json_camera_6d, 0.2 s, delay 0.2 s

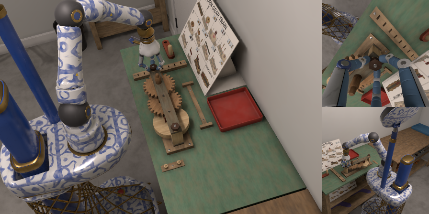R -34 -177 1653, 13 65 75, 88 -42 21, 28, tips 0 -23 146, 20 6 145, -17 15 146. Base. Camera 2092, -13 -65 -75
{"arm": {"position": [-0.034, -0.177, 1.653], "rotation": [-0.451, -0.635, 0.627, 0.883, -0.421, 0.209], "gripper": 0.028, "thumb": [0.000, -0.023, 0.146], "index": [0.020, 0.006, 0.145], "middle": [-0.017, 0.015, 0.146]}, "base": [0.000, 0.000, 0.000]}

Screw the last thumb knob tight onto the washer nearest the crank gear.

{"arm": {"position": [-0.034, -0.177, 1.652], "rotation": [-0.446, -0.639, 0.627, 0.886, -0.417, 0.204], "gripper": 0.036, "thumb": [0.000, -0.027, 0.145], "index": [0.026, 0.009, 0.146], "middle": [-0.019, 0.017, 0.145]}, "base": [0.000, 0.000, 0.000]}
